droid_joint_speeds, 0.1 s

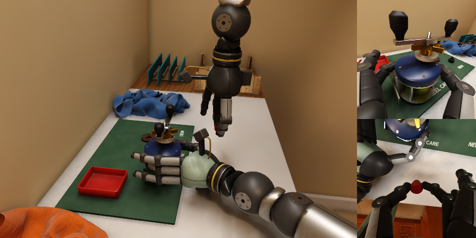R joints 109 49 -118 118 -72 4 -127, 463 -257 128, 1 0 -100, 22 -98 0, 19, tips 0 -19 144, 23 82 143, 0 18 146, -23 81 143. L joints 10 -5 -50 79 14 -5 94, 585 -214 69, 81 -58 -8, -58 -81 0, 80, tips 0 52 145, 23 -77 145, 0 -46 147, -23 -77 145. Torso joints 803. Base. Camera 486 369 447, 10 -89 -44, -99 -13 3

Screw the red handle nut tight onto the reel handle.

[0.45, -0.49, -0.32, -0.68, 0.14, 0.65, -0.83, 0.96, 0.000, 0.000, 0.000, 0.000, -0.012, 0.004, 0.000, 0.000, 0.000, 0.000, 0.000, 0.011, 0.01, 0.00, 0.00, 0.00, -0.01, -0.01, 0.01, 0.48, 0.000, 0.000, 0.000, 0.000, 0.000, 0.000, 0.000, 0.000, 0.000, 0.000, 0.000, 0.000, -0.004, 0.000, 0.000, 0.00]
